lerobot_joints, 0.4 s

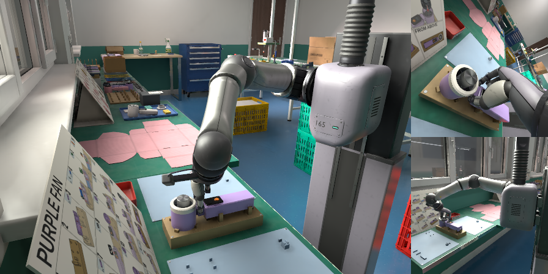R joints 106 2 47 58 117 101 -18, 530 -73 71, 0 0 -100, -48 -87 0, 14, tips 11 22 104, 13 59 105, 5 37 53, -8 35 47. Torso joints 663. Base. Camera 878 379 448, -59 -73 -35, -78 63 1
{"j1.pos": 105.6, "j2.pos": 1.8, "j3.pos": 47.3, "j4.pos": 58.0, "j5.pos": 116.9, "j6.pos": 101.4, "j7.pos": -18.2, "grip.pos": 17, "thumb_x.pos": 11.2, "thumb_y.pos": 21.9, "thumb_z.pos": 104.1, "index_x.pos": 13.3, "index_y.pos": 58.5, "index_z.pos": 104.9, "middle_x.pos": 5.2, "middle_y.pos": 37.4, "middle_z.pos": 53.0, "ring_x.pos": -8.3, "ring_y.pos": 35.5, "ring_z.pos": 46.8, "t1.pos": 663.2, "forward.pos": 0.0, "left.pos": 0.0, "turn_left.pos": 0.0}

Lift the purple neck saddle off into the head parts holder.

{"j1.pos": 109.2, "j2.pos": 3.6, "j3.pos": 47.1, "j4.pos": 66.9, "j5.pos": 111.4, "j6.pos": 96.9, "j7.pos": -25.1, "grip.pos": 1, "thumb_x.pos": 16.8, "thumb_y.pos": 41.1, "thumb_z.pos": 98.0, "index_x.pos": 14.8, "index_y.pos": 39.6, "index_z.pos": 99.0, "middle_x.pos": 5.2, "middle_y.pos": 37.5, "middle_z.pos": 52.9, "ring_x.pos": -8.2, "ring_y.pos": 35.9, "ring_z.pos": 46.4, "t1.pos": 663.2, "forward.pos": 0.1, "left.pos": 0.0, "turn_left.pos": 0.0}
